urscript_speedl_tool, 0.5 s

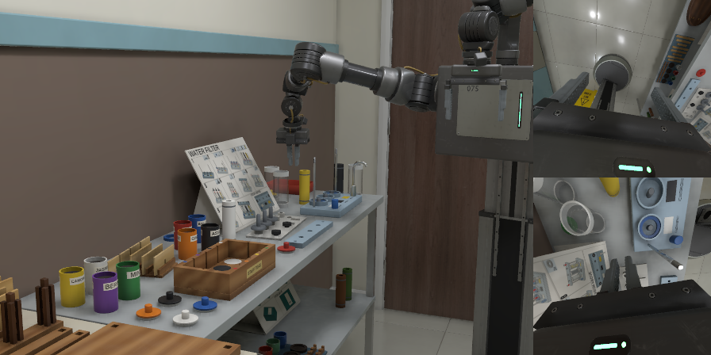R 96 341 2298, 4 99 15, 96 0 -28, 12. L 500 120 1569, 0 100 0, -90 0 44, 110. Base. Camera 528, 0 17 99, 100 0 0

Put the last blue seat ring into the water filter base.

speedl(in_tool([0.000, 0.000, 0.000, 0.00, 0.00, 0.00]), a=5) # right
rq_move(227) # right
speedl(in_tool([0.000, 0.000, 0.000, 0.00, 0.00, 0.00]), a=5) # left
rq_move(0) # left
set_base([0.267, 0.004, 0.059])
